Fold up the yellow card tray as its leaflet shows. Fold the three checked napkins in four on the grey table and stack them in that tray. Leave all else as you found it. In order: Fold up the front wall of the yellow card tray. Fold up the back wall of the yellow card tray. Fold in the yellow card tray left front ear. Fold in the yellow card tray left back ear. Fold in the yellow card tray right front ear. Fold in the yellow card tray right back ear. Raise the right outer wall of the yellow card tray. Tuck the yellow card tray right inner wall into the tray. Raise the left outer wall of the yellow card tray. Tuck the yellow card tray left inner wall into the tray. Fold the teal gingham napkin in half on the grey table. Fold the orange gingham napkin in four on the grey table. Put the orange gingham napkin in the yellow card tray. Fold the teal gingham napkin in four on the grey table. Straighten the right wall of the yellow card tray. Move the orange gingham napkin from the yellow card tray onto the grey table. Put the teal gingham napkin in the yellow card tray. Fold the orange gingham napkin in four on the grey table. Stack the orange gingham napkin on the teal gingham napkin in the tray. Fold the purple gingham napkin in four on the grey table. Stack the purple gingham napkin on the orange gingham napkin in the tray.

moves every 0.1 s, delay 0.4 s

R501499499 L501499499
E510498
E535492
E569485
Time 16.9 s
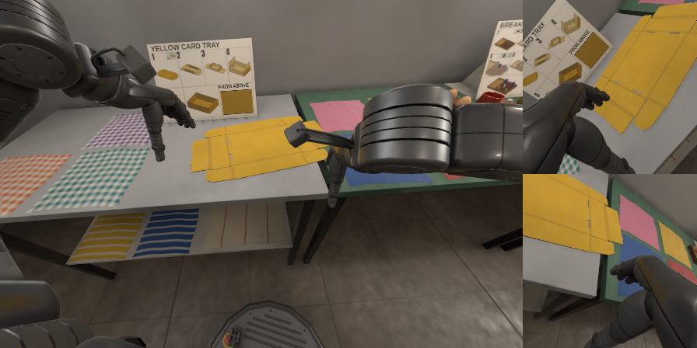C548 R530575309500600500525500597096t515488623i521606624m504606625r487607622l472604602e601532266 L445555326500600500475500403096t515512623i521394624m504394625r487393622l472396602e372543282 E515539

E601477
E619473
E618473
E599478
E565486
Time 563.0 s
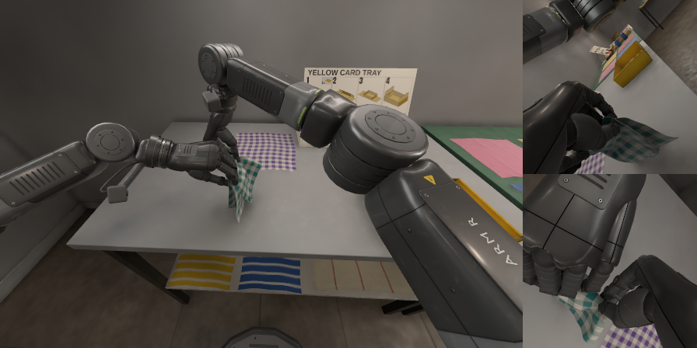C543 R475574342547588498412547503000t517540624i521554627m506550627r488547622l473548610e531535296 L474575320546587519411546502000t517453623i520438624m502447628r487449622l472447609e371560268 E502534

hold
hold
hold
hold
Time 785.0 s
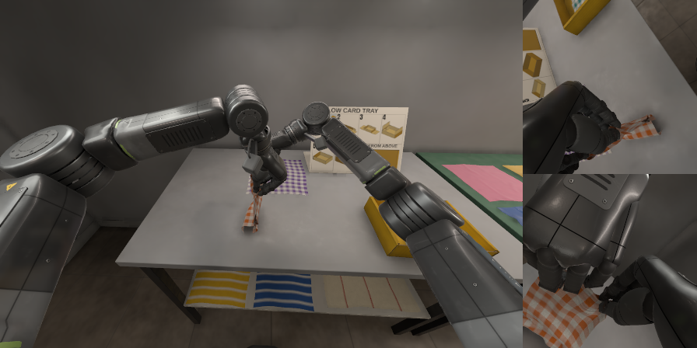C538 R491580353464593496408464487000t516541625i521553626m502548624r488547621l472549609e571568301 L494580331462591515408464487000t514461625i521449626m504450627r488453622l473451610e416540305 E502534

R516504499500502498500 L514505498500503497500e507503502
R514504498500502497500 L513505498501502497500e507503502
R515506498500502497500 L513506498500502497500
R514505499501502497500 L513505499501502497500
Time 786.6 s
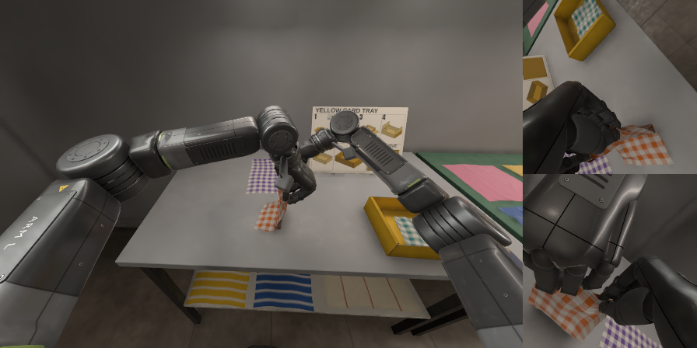C538 R512588352473596499404473496000t516541625i521553626m502548624r488547621l472549609e585571295 L513588331473594520404473496000t514461625i521449626m504450627r488453622l473451610e427545308 E502534

hold
R498498500 L498498499
hold
R499499499
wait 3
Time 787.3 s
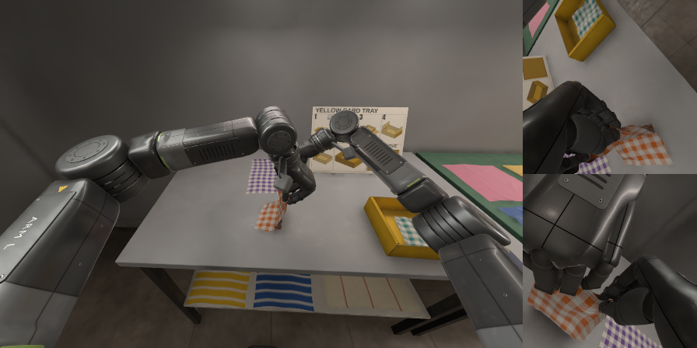C538 R512588353473596499404473496000t516541625i521553626m502548624r488547621l472549609e585571295 L513588331474594520403474496000t514461625i521449626m504450627r488453622l473451610e427545308 E502534

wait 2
R502500499501501499500 L501501499
R504502499501501498500 L504503499500501499500
R507504499500502498500 L507505499500502498500
R509506499500502497500 L509505498500502497500
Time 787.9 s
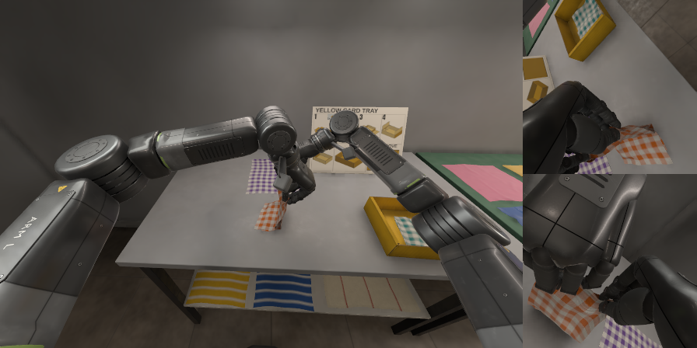C538 R512588352473596499404473496000t516541625i521553626m502548624r488547621l472549609e585571295 L513588331474594520403474496000t514461625i521449626m504450627r488453622l473451610e427545308 E502534

R512507499500502497500 L511506498500502496500
R513507498500502496500 L511508498500502496500
R513507498500502496500 L511509499500503496500
R512507499500502496500e508498496 L511508499501503496500
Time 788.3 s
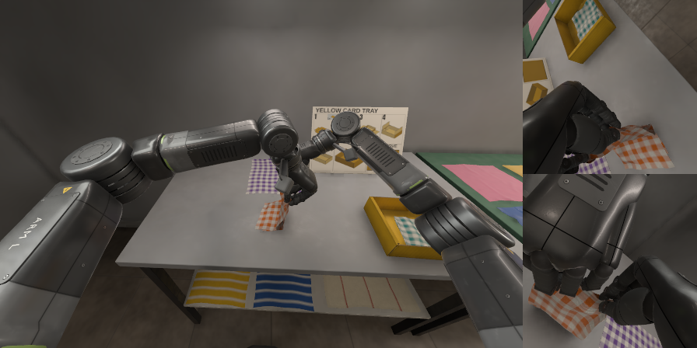C538 R514589353475597500403475498000t516541625i521553627m502548624r488547621l472549609e586571294 L515590331476595520403476498000t514461625i521449626m504450627r488453622l473451610e428546308 E502534

R512508499500502497500e509498495 L511507499501502496500
R512508499500502497500 L511507498500502496500
R513507498500502497500 L512507498500501497500
R512508498500501496500 L512508498500500497500
